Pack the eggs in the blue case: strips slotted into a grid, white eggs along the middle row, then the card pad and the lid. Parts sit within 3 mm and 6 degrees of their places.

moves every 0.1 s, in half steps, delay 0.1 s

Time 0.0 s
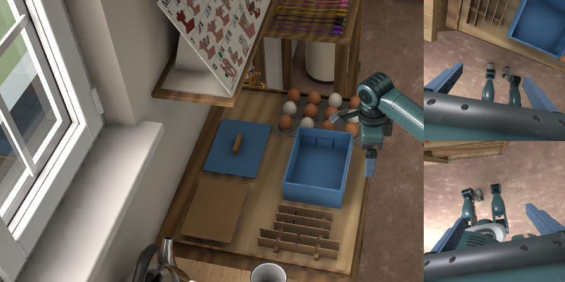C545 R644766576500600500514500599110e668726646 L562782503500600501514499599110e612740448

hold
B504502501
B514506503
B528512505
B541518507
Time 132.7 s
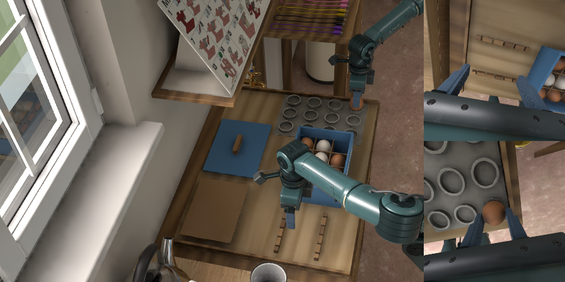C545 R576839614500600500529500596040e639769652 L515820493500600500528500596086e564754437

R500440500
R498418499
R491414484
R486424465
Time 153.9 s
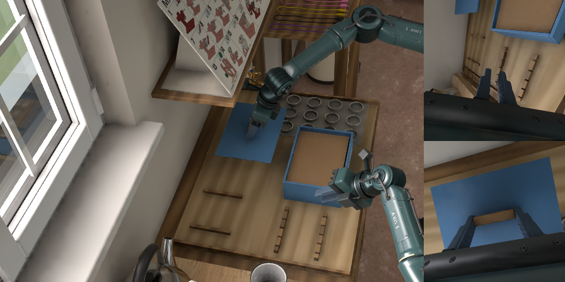C545 R494821572462592510529501596069e577759606 L532814499433567533564574481014e582791408

R590502451
R590502451
R591502453
R591502453
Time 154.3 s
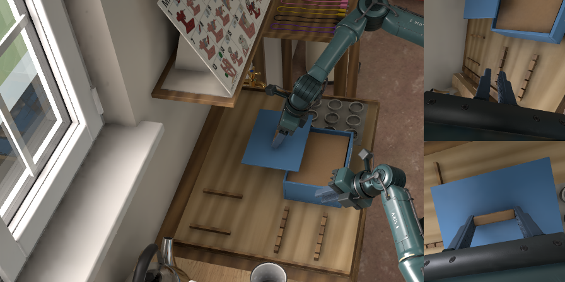C545 R512821562461592511529501596069e581754612 L532814499433567533565574481014e582791408

R591502453
R585500455
R577500457e498482486
R557500467
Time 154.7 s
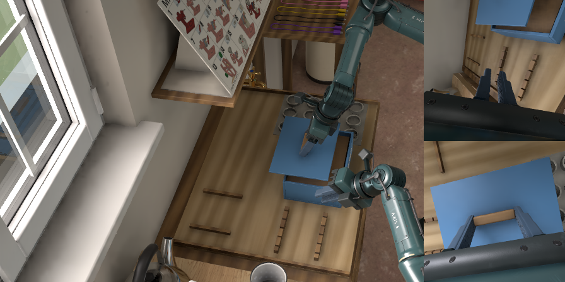C545 R533822552461592511529501596069e582750612 L532814499433567533564574481014e582791408

R538500479
R518502491
hold
hold
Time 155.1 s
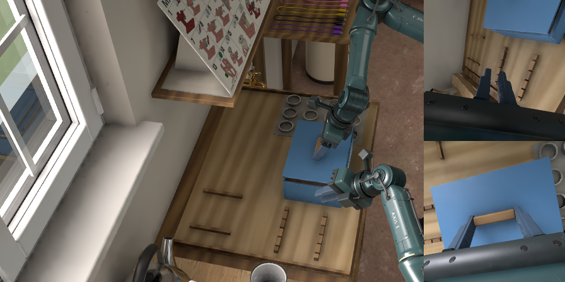C545 R538822549462592511529501596069e582749611 L532814499433567533565574481014e582791408

R500498500
R500500500
R502506499
R502514499
R502518499
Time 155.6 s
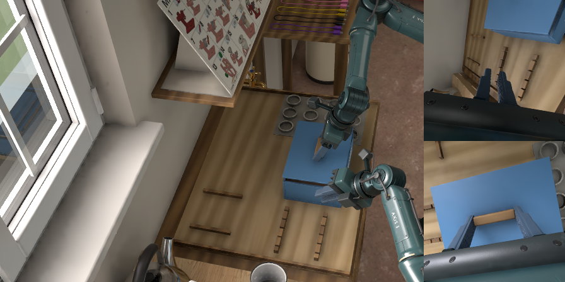C545 R538823549462592511529501596069e582750611 L532814499433567533565574481014e582791408

R500518500
R500518500
R500516500
hold
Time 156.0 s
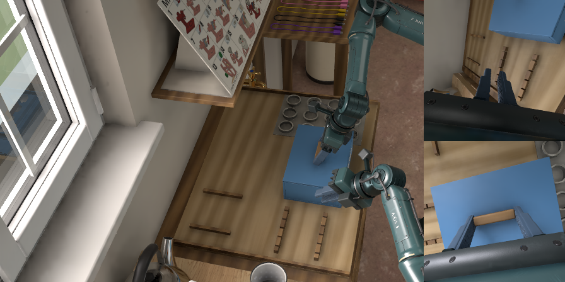C545 R538827549462592512529500596069e581751610 L532814499433567533564574481014e582791408

R500506500
hold
hold
R500502500
R500500500500500500515
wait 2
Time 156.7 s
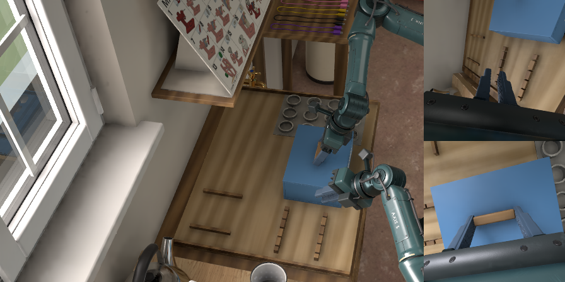C545 R538827549462592512529500596076e581751610 L532814499433567533565574481014e582791408

hold
R500498500
R500488500
R500474500
